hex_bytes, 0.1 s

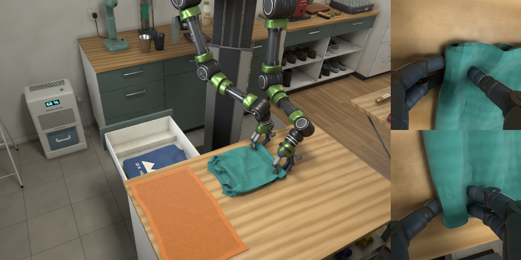R 349 1080 1236, -18 97 -19, -87 -24 -42, 25, tips 0 -21 145, 12 21 146, -12 21 146. L 430 1079 1066, -9 98 -20, -89 -17 -42, 26, tips 0 22 145, 12 -21 146, -12 -21 146. Base. Camera 1901, 1 62 78, 100 -2 0

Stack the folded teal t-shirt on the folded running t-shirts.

800800800800800800FFF8008937B28007877CC8007967CB800800800800800800FFF80077C7AE8008727C88008657C9800800800
